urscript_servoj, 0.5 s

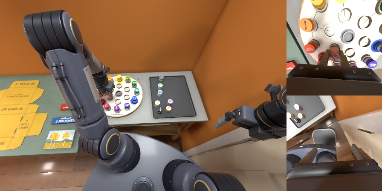R joints -19 -16 -2 120 -20 83 21, 261 -228 314, 0 0 -100, 0 -100 0, 110. L joints 5 26 -35 117 -4 30 -26, 338 397 68, 0 0 -100, 11 -99 0, 31. Torso joints 531. Base. Head 22 58. Camera 35 26 730, 49 20 -85, 38 -93 0
servoj([-0.3400, -0.2787, -0.0309, 2.0943, -0.3426, 1.4455, 0.3747]) # right
rq_move(0) # right
servoj([0.0799, 0.4515, -0.6047, 2.0436, -0.0631, 0.5172, -0.4482]) # left
rq_move(184) # left
set_torso([0.531])
set_base([0.000, 0.000, 0.0000])
set_head([0.3862, 1.0145])

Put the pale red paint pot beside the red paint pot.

servoj([0.0879, 0.4672, -0.5962, 2.0462, -0.0562, 0.4996, -0.4491]) # left
rq_move(206) # left
set_base([0.000, 0.000, 0.0002])
set_head([0.3851, 1.0142])
